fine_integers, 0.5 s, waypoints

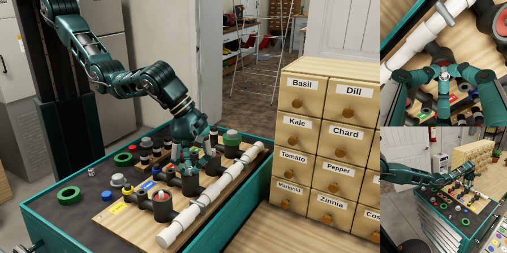R 691 64 75, 0 -2 -100, -81 -59 1, 12, tips 0 -14 152, 13 8 152, -12 7 152. Base. Camera 1226 -330 504, -73 54 -42, 61 79 -4
69137,6406,7511,27827,-14158,221,1156,0,-1354,15202,1324,764,15189,-1161,670,15191,0,0,0

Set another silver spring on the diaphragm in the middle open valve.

69180,6421,7488,27702,-14398,217,1449,0,-1569,15220,1430,768,15191,-1275,728,15197,-1,0,-1
